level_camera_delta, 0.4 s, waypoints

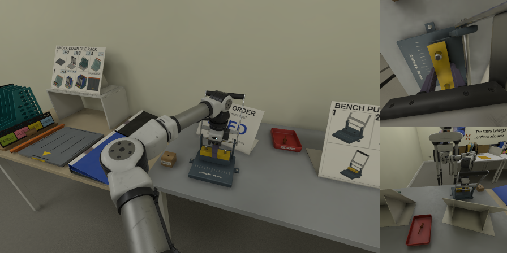R 105 444 543, 0 100 1, 31 -1 95, 33. Camera 514, 0 51 86, 100 0 0

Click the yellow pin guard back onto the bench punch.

R500497498500501501512
